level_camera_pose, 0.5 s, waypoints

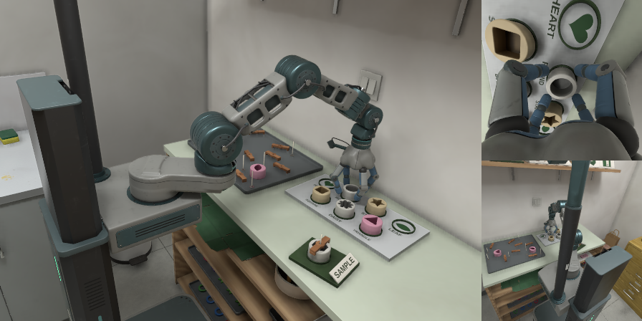R 390 667 1082, 0 100 0, 99 0 14, 68, tips 0 -43 157, 44 0 157, 0 44 157, -44 0 157. Base. Camera 713, 1 47 88, 100 -3 0
R597667521500600500599500514068t500500500i500500500m500500500r500500500 B500500500

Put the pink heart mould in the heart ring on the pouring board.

R594651525500600500599500514070t500499500r499500500 B501500500
